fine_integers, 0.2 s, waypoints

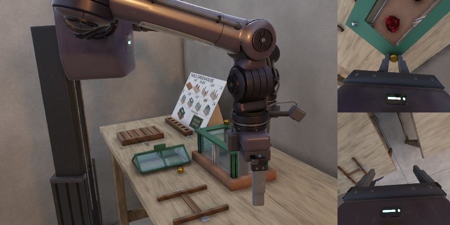R 427 -440 1073, 1 0 -100, 4 -100 0, 110. L 571 20 997, 0 0 -100, 48 88 0, 24. Base. Camera 308 -1023 1391, -6 96 -27, 100 4 -7
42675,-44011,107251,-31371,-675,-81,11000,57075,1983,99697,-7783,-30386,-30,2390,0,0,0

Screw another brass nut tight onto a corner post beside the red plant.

42712,-44019,107234,-31383,-676,-78,11000,57073,1917,99605,-14780,-27659,-53,45,7,-10,-2
